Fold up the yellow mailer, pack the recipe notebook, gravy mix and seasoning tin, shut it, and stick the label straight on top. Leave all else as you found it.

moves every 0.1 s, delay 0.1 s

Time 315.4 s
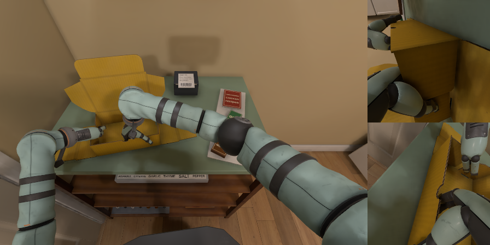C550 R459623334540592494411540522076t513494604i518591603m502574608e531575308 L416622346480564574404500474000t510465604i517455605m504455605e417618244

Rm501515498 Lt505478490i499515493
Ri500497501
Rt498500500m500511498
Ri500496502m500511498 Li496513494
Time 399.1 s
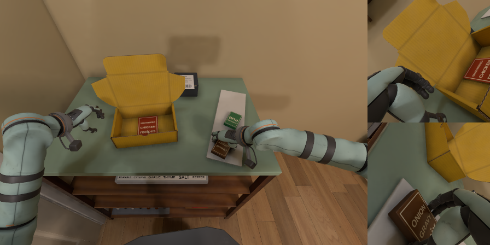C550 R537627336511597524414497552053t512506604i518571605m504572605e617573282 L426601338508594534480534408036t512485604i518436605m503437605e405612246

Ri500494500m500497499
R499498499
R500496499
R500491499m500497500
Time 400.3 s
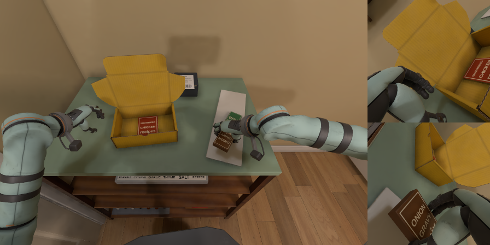C550 R537614336511597524414497552052t513507604i518571605m504571605e619564283 L426601338508594534480534408036t512485604i518436605m503437605e405612246

hold
R500494499
R499488499
R494481500500499500500
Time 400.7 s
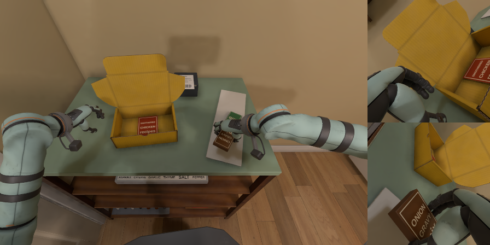C550 R537613336511597524414497552052t513507604i518571605m504571605e619564283 L426601338508594534480534408036t512485604i518436605m503437605e405612246

R487476503500497500500
R474478507500493500500
R462483510500490500500e474509529
R452490513501487500500
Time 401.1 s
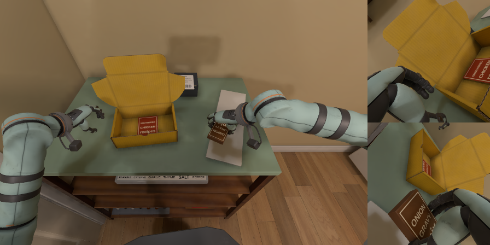C550 R526604339508597524410497543052t513507604i518571605m504571605e612563293 L426601338508594534480534408036t512485604i518436605m503437605e405612246

R447495514501486500500t499509500
R445497514500485501500
R445499514500485501500
R445500514501485500500
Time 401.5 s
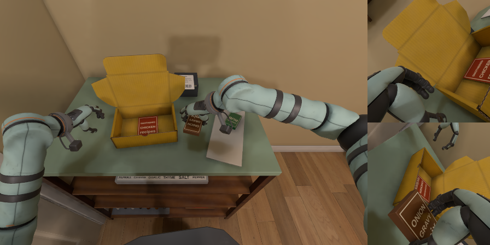C550 R505603345503597525403497525052t512507605i518571605m504571605e598566303 L426602338508594534480534408036t512485604i518436605m503437605e406612245

R445499515501485500500
R445499515501486501500
R446500515501486501500
R450502514501486501500
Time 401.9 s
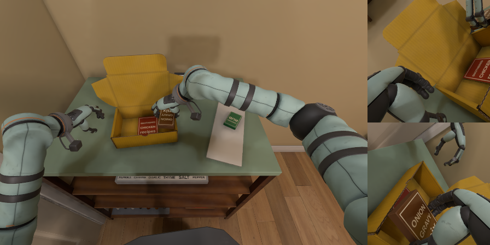C550 R481604351498597525400497502052t512507605i518571605m504572605e575568313 L426602338508594534480534408036t512485604i518436605m503437605e406612245

R455505512501488501500t501510500
R466512509501491501500
R478519506501494501500
R490526503501497500500
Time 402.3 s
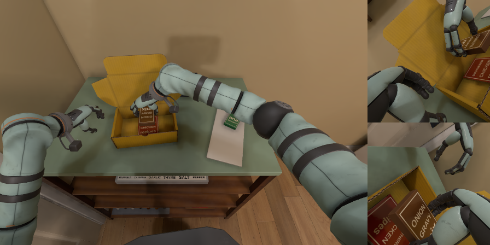C550 R463608356493597525401497485051t512507605i518571605m504572605e553569315 L426602338508594534480534408036t512485604i518436605m503437605e406612245

R498531501
R502529500
R502524499
R501516499
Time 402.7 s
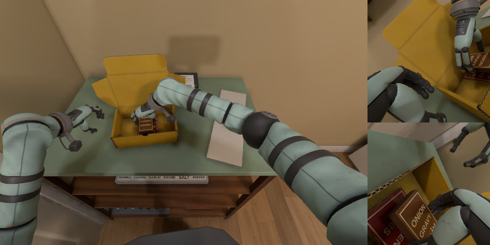C550 R461621357493597525401497484051t512507605i518571605m504572605e547575312 L426602338508594534480534408036t512485604i518436605m503437605e406612245

R501510499
R502505499
R502502499t502509500i499494500
hold
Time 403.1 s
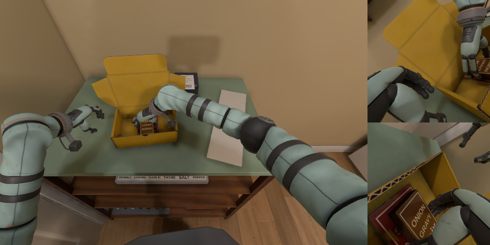C550 R461626357493597525401497484051t512507605i518571605m504572605e546578310 L426602338508594534480535408036t512485604i518436605m503437605e406612245

hold
R501499499t501507500i500495500m500498500
Rt500502500i500498500m500499500
Rt500499500i500501500m500501500
Rt500499500
Rt500498500i500502500m500502500
Rt500498500i500503500m500503500
Rt500494500i500507500m500506500
Rt501492500m500506500
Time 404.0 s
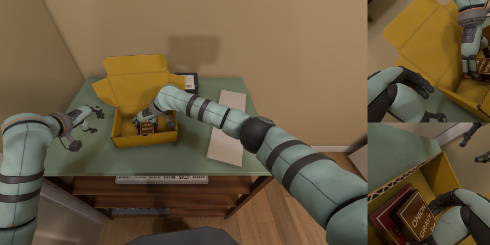C550 R461626357493597525401497484057t512504605i518574606m504575606e546578310 L426602338508594534480535408036t512485604i518436605m503437605e406612245

Rt501492500
Rt501494499
Rt501500500
R501495498t500502500
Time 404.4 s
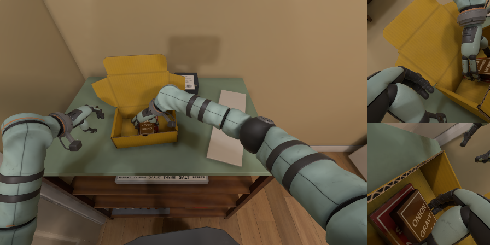C550 R461626357493597525401497484071t512496605i518579605m504580606e546578310 L426602338508594534480535408036t512485604i518436605m503437605e406612245

R501489498t500503500
R501480499
R501471499
R501463499
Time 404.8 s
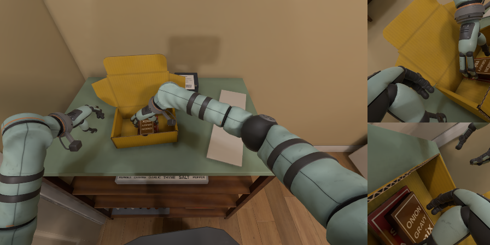C550 R461622357493596525401497484068t513499605i518579605m504580606e547576311 L426602338508594534480535408036t512485604i518436605m503437605e406612245

R501461499
R501467499
R502476499
R508487500499501500500
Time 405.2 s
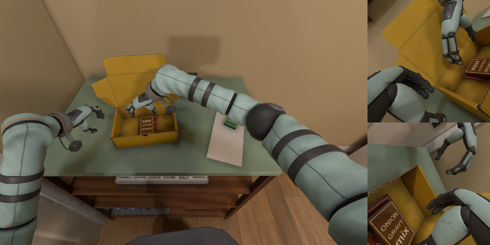C550 R461606357493596525401497484068t513499604i518579605m504580606e549568315 L426602338508594534480535408036t512485604i518436605m503437605e406612245

R516494501500503501500
R530498502500506501500
R543498503500509500500
R554497504500511500500
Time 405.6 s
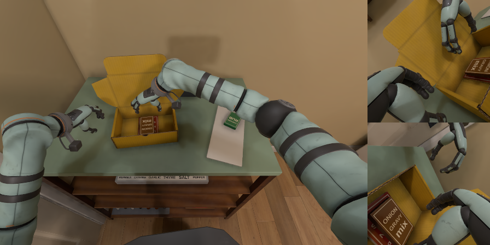C550 R468604358494596526401496489068t513499604i518579605m504580606e557568315 L426602338508594534480535408036t512485604i518436605m503437605e406612245

R561497505500513500500
R563498505499514500500
R563498505499513500500
R563498506500513499500
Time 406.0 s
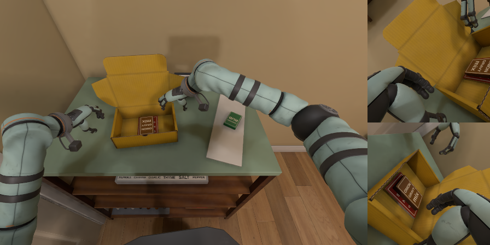C550 R496603361499596526401496511068t513499604i518579605m504580606e584568310 L426602338508594534480535408036t512485604i518436605m503437605e406612245

R563498506500514499500
R563498507499514500500
R562500507499513500500
R561502507500513500500
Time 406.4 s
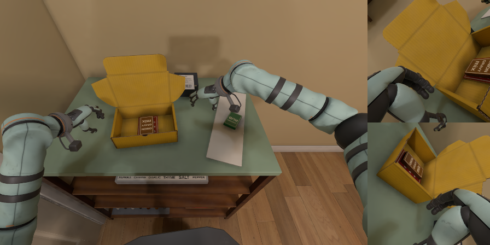C550 R521603364504596526404496528068t513499604i518579605m504580606e599566303 L426602338508594534480535408036t512485604i518436605m503437605e406612245

R558503508500513499500
R549507507500511499500
R537513505500508500500
R522517503500505500500
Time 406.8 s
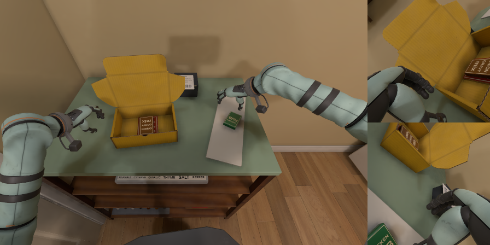C550 R546605368509597524411496546068t513499604i518579605m504580606e611563293 L426601338508594534480535408036t512485604i518436605m503437605e405612246

R510519501
R503515499
R500508499
R499503499
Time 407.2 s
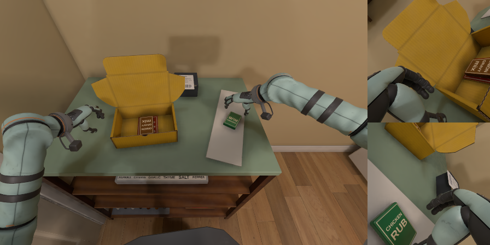C550 R552613369509597524413496549068t513499604i518579605m504580606e613566290 L426602338508594534480534408036t512485604i518436605m503437605e405612245

hold
hold
hold
R500504499500501500500t500495500i500505500m500505500
R500511499500502500500
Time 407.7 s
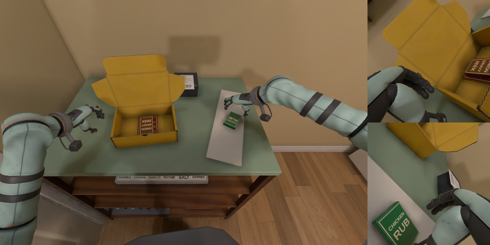C550 R552614369510597524413496549068t513499604i518579605m504580606e612567290 L426602338508594534480534408036t512485604i518436605m503437605e405612246

R500517499500503499500t500497500
R501520499
R500519499501501500500
R500514499
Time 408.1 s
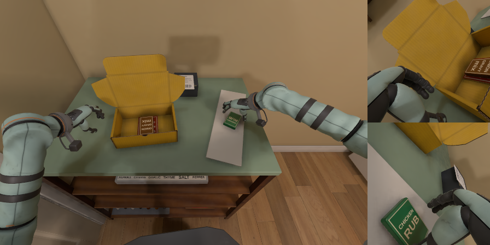C550 R552622369511597523415497552077t513494605i518584605m504584606e611570290 L426602338508594534480534408036t512485604i518436605m503437605e405612245

R500509498
R500506498
hold
hold
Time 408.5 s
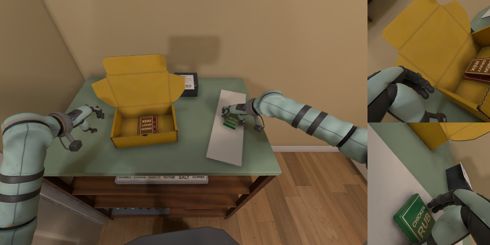C550 R553627369511596524415496553077t513495605i518584605m504584606e611573289 L426601338508594534480534408036t512485604i518436605m503437605e405612245

hold
Rt500505500i500495500m500496500
hold
Rm500496500
Rt500504500i500496500m500496500
Rt500505500i500496500m500495500
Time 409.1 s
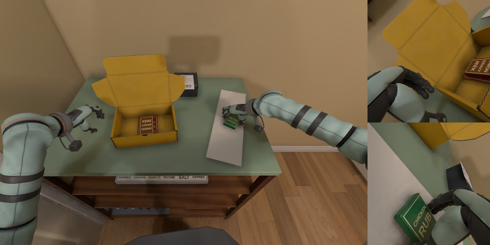C550 R553627369511596524415497553068t512499605i518579606m504580605e611574289 L426602338508594534480534408036t512485604i518436605m503437605e405612246

Ri500496500m500495500
Rt500505500i500496500m500495500
Rt501505500i500496500m500495500
Rt501505500i500496500m500495500
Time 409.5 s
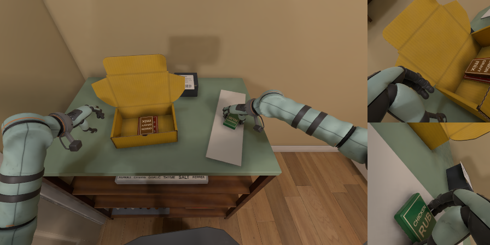C550 R553627369511596524415497553058t512503604i518574606m504574605e611573289 L426602338508594534480534408036t512485604i518436605m503437605e405612246

Rt501505500i500496500m500495500
Rt500505500i500496500m500495500
Rt500501500i500501500m500499500
Rt501505500i500498500m500499499
Rt501509500i500496500m500498499
Rt501512499i500493499m500496499
Rt501512500
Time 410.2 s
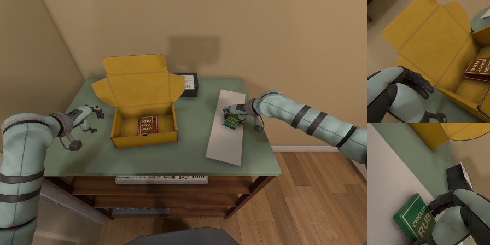C550 R553627369511596524415497553052t512506604i518570606m504571605e611573289 L426602338508594534480534408036t512485604i518436605m503437605e405612246

R499498499t501512499i500493499m500495499
R499496499
R500491499
R500485499m500495500
